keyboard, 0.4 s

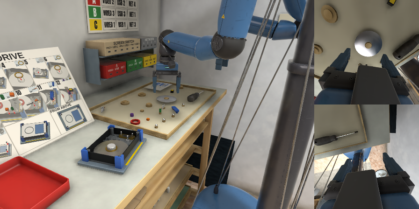R 331 207 1104, 0 100 0, 54 0 84, 94. L 47 293 956, 0 100 0, 100 0 -1, 94. Base. Camera 360, 1 36 93, 100 -2 0

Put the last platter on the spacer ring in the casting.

L> d1 f9 w7 e5
